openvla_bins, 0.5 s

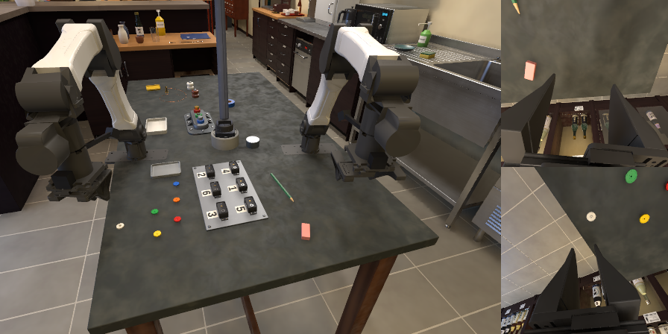R -336 64 642, 0 85 52, 100 2 -2, 26. L 245 19 678, 2 81 58, 100 -3 1, 75. Camera 1375, 2 -83 -56

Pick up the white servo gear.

145 162 154 125 164 150 90 128 128 128 128 128 128 255
